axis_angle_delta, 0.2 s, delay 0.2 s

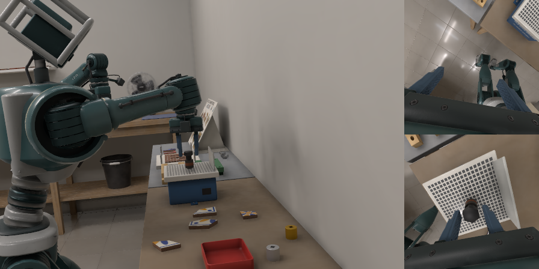R 478 83 158, 0 0 -100, 86 -51 0, 44. L 252 309 285, 0 0 -100, 0 -100 0, 110. Base. Camera -93 -1206 422, 43 89 -14, 89 -45 -8

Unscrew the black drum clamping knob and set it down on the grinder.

right position: -0.1 0.0 -0.1; rotation: 0.00 0.00 -1.00 46.5
